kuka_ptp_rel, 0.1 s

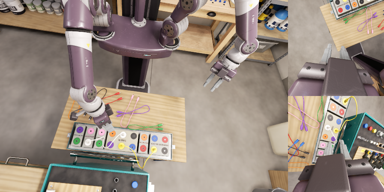R joints -6 37 8 88 -149 -34 41, 571 -66 232, 26 32 -91, 80 45 38, 26. L joints 52 14 1 125 -140 -44 64, 342 385 292, 39 -24 -89, -55 -84 -2, 30. Torso joints 817. Base. Camera 706 28 873, -42 6 -90, -8 99 11

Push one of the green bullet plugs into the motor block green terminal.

R: PTP_REL {A1 -0.97, A2 -0.83, A3 0.33, A4 0.32, A5 -0.73, A6 -1.34, A7 -7.00}
